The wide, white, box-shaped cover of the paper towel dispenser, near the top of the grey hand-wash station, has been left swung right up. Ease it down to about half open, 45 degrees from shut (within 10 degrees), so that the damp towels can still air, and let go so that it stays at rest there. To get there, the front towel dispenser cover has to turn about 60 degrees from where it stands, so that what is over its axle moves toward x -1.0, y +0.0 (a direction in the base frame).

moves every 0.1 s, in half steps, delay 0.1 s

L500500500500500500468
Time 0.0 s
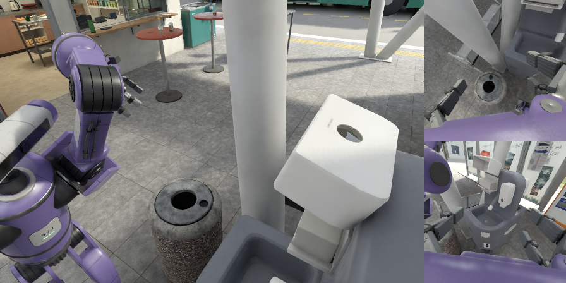C536 R374599292595524519518509402128e304659243 L432600450567574505507501400128e437555376

L513496490500502500500
L534488473500504500460e507520465
L556480457500506500460e488526430
L571474444500508500460e473530414
L577470436501508498460e476536416
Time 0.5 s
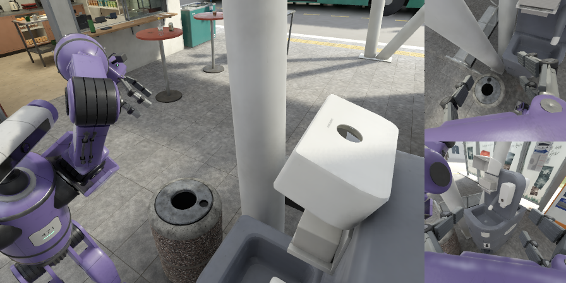C536 R374599292595524519517509402128e304659243 L441597443567574503504500400092e436559367

L579470437500508497460e471534422
L580472438500508497460e460528431
L579470437500508497460e466528443
L580470435500510497471e481530455
L580470435501510498500e475522463
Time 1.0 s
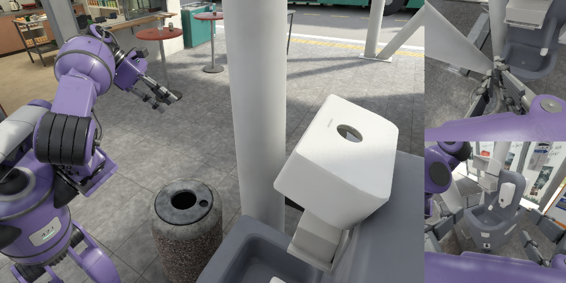C536 R374599292595524519517509402128e304659243 L463589425568574498496500400002e429568347

L582470437500508497500e480520470
L579468437500508497500
L579470437500510497500
L582470437500510497500
L583472438498508499500e495504494
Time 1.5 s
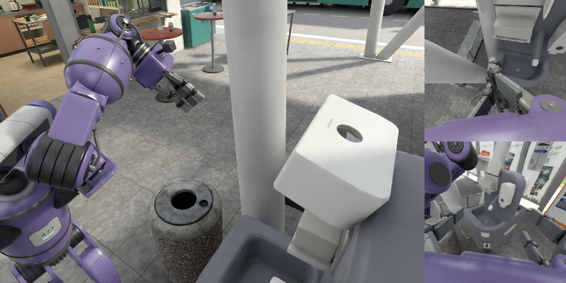C536 R374599292595524519517509402128e304659243 L486581407567574492488501401000e427575340

L582470437498508496500e484492498
L579466437498510496500e496498499
L579468437500510497500
L582470437500508497500
L583470438498508496500
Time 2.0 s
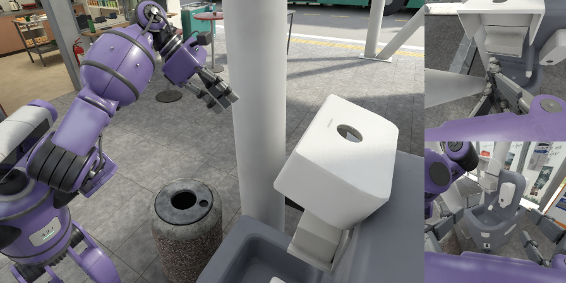C536 R374599292595524519517509402128e304659243 L508573389566573487480500402000e428576340

L582470439498510496500
L579468440500510497500
L580468438500508497500
L582470437498508496500
L583470438498510496500
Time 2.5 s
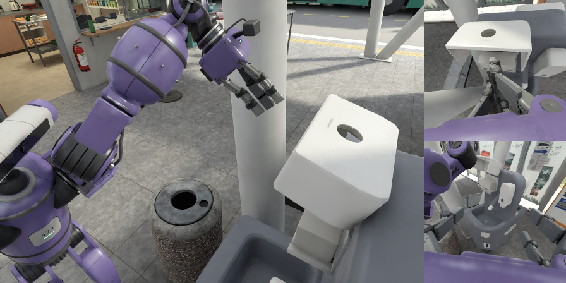C536 R374599292595524519517509402128e304659243 L530565372565573481472500404000e436575346

L582468439498510496500
L571470447498508496500
L559476457498506496500
L538482474498504496500
L516490489
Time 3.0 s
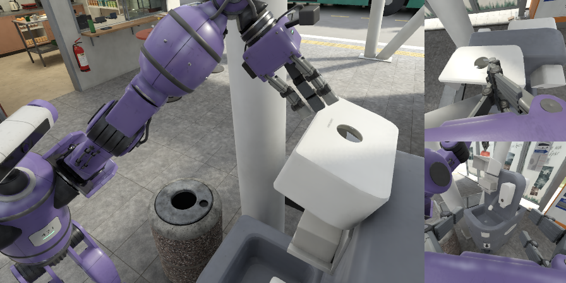C536 R374599292595524519518509402128e305659243 L549559357564573477466500406000e447571361

hold
hold
hold
hold
L502500501
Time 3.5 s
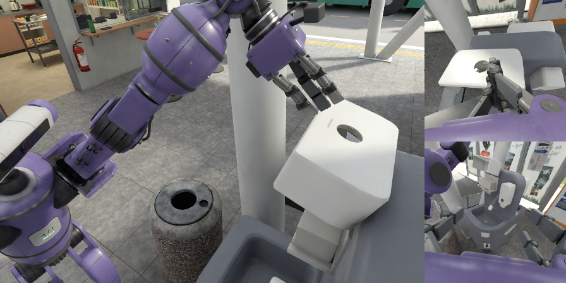C536 R374599292595524519518509402128e304659243 L550558356565572476465500406000e449571363

hold
hold
L502500501
L502500501
hold
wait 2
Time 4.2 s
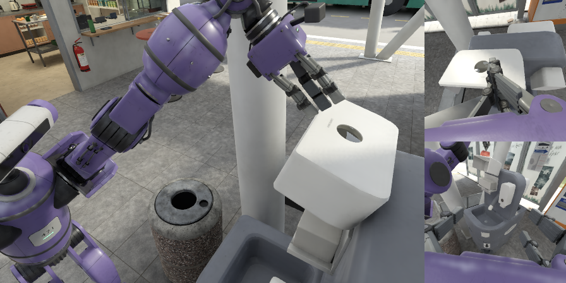C536 R374599292595524519518509402128e304659243 L550558357565572476465500406000e449571363

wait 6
Le493490502
hold
L510512493e500496500
L525530484500500503500
L529538479
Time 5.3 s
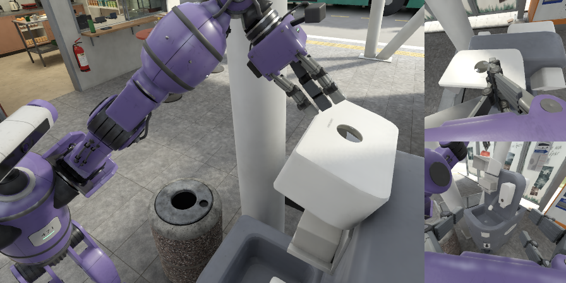C536 R373599292595524519518509402128e304659243 L551559356565572476465500406000e448570363

L524538486
L506532495500502500500
L488528506
L473530515
L469538521
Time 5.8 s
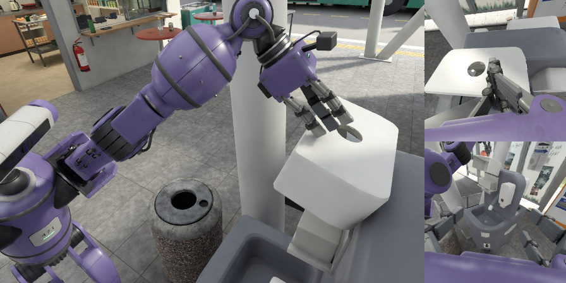C536 R374599292595524519517509402128e304659243 L555568354564573475464500407000e448574358

L465548523
L463556525500498500500
L465562523
L469566521500500500500
L474568518500500500500
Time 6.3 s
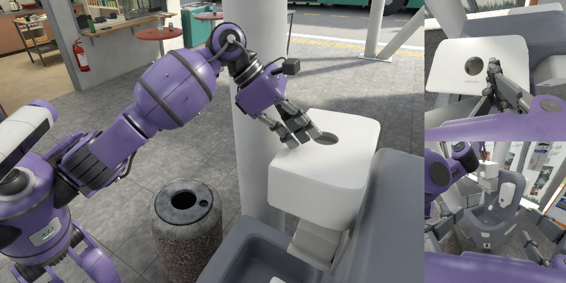C536 R374599292595524519517509402128e304659243 L545581360565572475465500406000e439580343

L478570516501500498500
L483574512
L488574509500500500500
L494566505e487526477
L496556502500500500500
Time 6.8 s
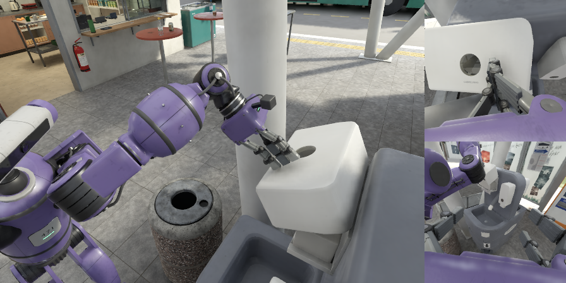C536 R374599292595524519517509402128e304659243 L539601364567570474464500407000e435590334

L500542500
L501530498500500500500e494502495
L501516498
hold
hold
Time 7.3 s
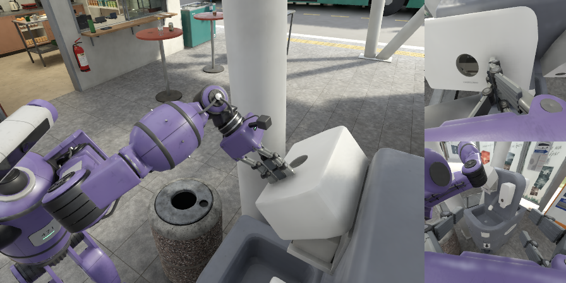C536 R374599292595524519518509402128e304659243 L538611364567569474464500407000e433593331

hold
hold
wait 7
L498498503500500500540
L484486511502498501540
L469472521500498503540
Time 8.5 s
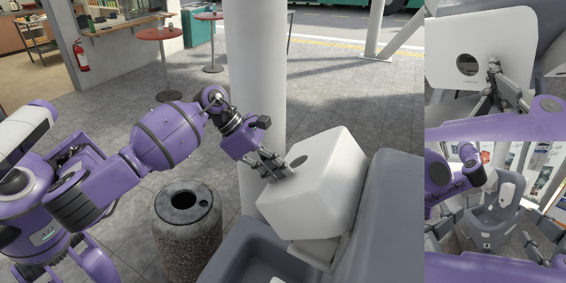C536 R374599292595524519518509402128e304659243 L538611365567570475464500407000e433593331

L449456534501498506540
L437442542502500507540
L432438546502500507540
L433440547502500507540e474450520
L441446540502500507540e476454522
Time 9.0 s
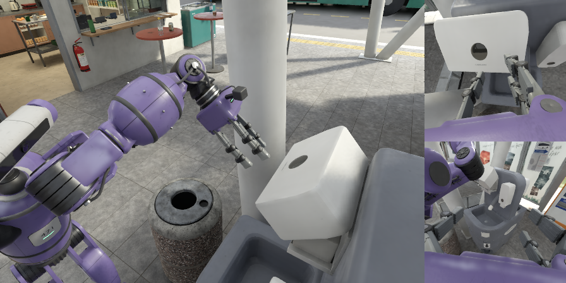C536 R374599292595524519518509402128e304659243 L522597375564573476466500406057e428584334

L453456532504500505540
L474478518502500504540
L494492505500500503527
hold
L503502500500500500500
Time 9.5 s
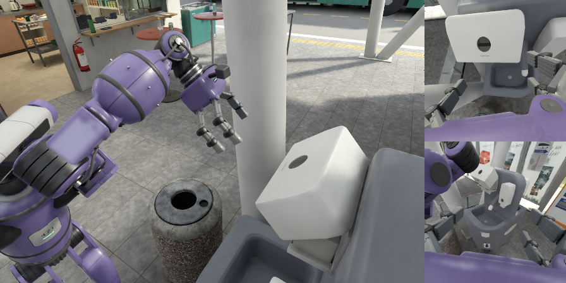C536 R374599292595524519518509402128e304659243 L514589381561576477465500406128e424576338

L500500500
hold
hold
hold
L500500497
hold
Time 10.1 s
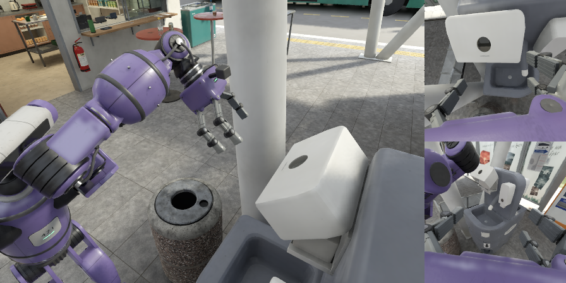C536 R374599292595524519517509402128e304659243 L514589381561576477465500406128e424576338

hold
hold
hold
hold
hold
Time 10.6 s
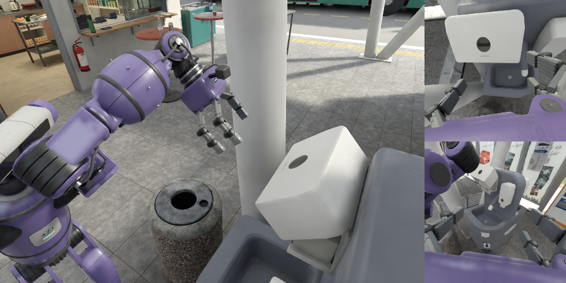C536 R374599292595524519517509402128e304659243 L514589381561576477465500406128e424576337

hold
hold
hold
hold
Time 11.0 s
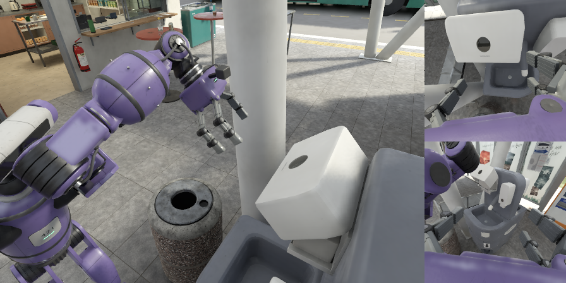C536 R374599292595524519518509402128e304659243 L514589381561576477465500406128e424576337

hold
hold
hold
hold
hold
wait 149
done
